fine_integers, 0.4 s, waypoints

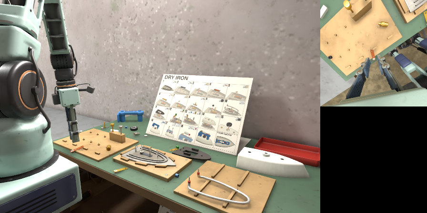R 306 279 911, 3 -2 -100, -32 -95 1, 27. Base. Camera -108 -480 1204, 75 62 -23, 63 -78 -2
30568,27880,91077,30851,-5132,520,2683,0,0,0

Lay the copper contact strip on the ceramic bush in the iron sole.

29719,28277,86776,31172,-5861,712,2683,-1,-1,0
